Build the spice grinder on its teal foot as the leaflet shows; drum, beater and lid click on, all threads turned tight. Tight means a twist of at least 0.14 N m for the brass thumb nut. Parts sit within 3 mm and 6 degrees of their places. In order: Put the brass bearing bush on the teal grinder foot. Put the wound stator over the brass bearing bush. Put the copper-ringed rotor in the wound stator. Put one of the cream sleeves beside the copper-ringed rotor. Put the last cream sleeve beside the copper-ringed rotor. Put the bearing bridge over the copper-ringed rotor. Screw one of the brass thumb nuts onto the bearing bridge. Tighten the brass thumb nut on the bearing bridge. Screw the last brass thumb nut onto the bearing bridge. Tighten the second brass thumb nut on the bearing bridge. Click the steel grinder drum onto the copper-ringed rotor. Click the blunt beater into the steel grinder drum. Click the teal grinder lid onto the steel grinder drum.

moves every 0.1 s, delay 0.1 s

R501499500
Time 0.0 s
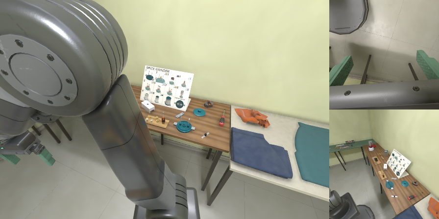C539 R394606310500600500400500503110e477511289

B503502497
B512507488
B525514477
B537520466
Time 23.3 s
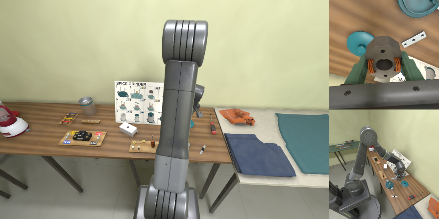C539 R532649406488597521414500449054e513522339

R489499474500472500500
R488499475500472500500
R488499475500473500500
R489499475500473500500
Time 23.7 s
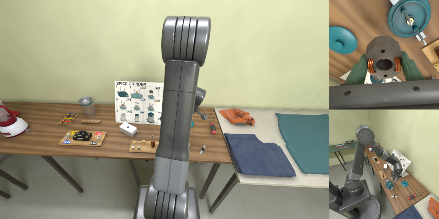C539 R527649396480597514442500418054e513520335

R490499475500474500500
R490498476500475500500
R492499480500478500500
R494501485500483500500
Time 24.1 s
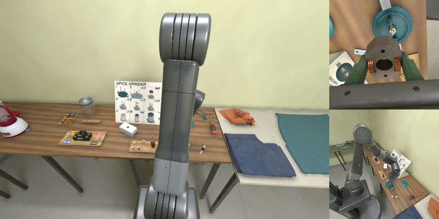C539 R523649385476597506478500402054e511518332

R496505490500490500500
R498507494500496500500
R499505497
hold
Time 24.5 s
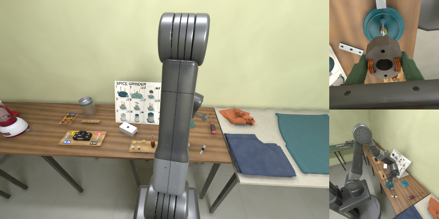C539 R521652381476597501495500400054e511518332

R500498499500500500500
hold
R500499499
R500503499
R500507499501499500500
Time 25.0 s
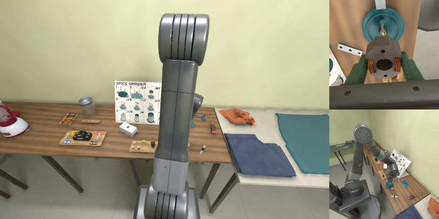C539 R521653381476597501496500400054e511519333

R500509499
R500509498
R500513499
R500517499
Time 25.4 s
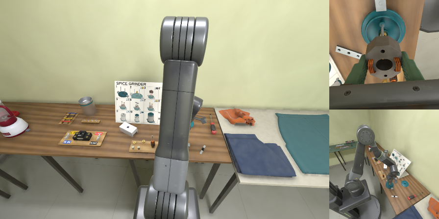C539 R521657381476597502496501400054e512520336

R500519499
R500520499
R499518499
R499516499
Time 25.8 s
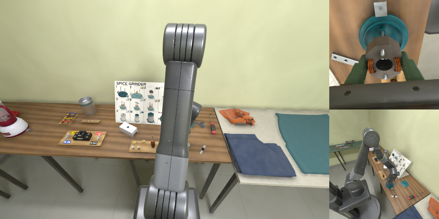C539 R521666381476597501497501400054e513525344

R500512499
R500508499
R500503499
hold
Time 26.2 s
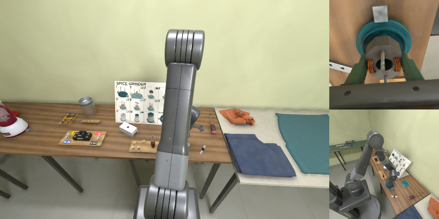C539 R521672381476597501497501400054e514529349

hold
hold
R499500499500500500510
hold
hold
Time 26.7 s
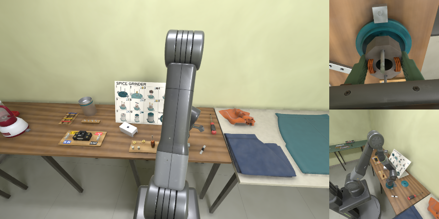C539 R521672381476597501496501400054e514529350

R500500499500500501500
R500500499
hold
R499498499
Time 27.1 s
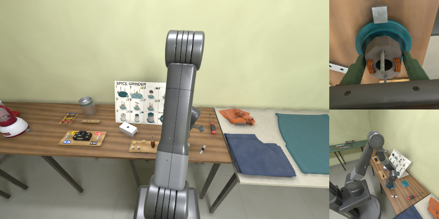C539 R521672381476597501496500400064e514529350

R500495499
R500490499
R500484499
R499479499
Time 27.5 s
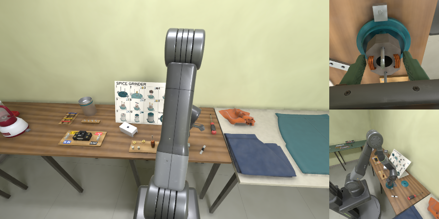C539 R521669381476597501496500400064e514528348

R499475499
R498472499500500500460
R491470498500500498500
R481471497500500496500
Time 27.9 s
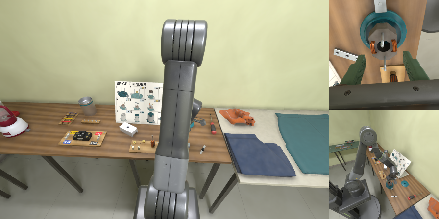C539 R520658381476597501496500400062e512522339

R469478496499500495500
R460486496499500493500
R457491496500500492500
R457492495500500492500
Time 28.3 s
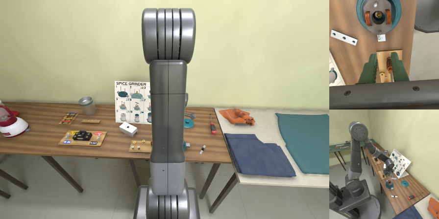C539 R506650379486599501496500400024e503516328

R459491496499500493500
R462492496499501494500
R469494497500501494500
R476497497500500495500
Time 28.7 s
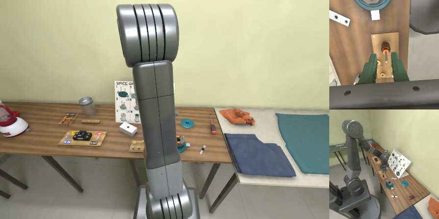C539 R489646378497600500496500400024e493514322

R485503498
R493507499
R499505500
hold
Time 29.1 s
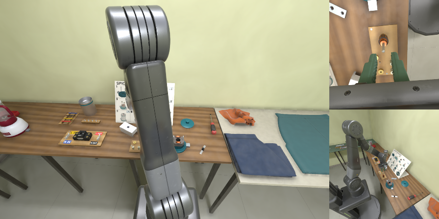C539 R483648377500600500496500400024e489515322

hold
R500500499
R500501499
R501508500
R501515500
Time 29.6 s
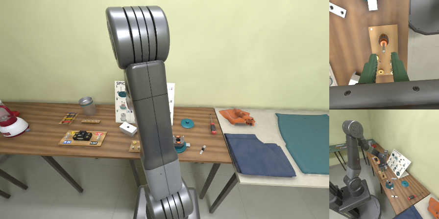C539 R483648377500600500496500400024e488515323

R500519500
R500520499
R501517499
R501513499
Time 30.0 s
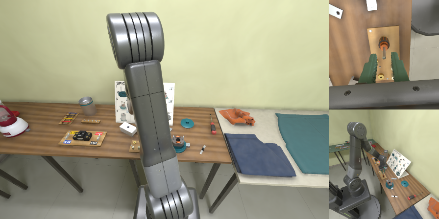C539 R483656377500600500496500400024e486518330

hold
R500502499
hold
R500499499500500500476
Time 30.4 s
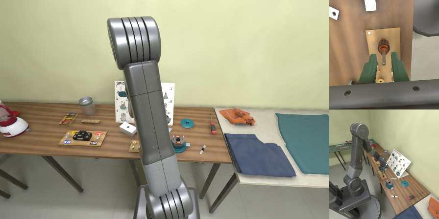C539 R483660377500600500496500400024e484520333

hold
hold
hold
hold
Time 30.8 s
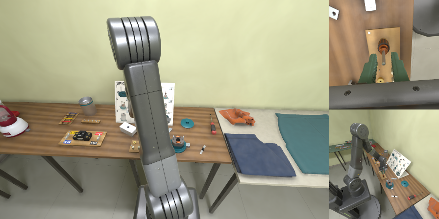C539 R483660377500600500496500400015e484520333

hold
R501500499
hold
R501498499
R501496499
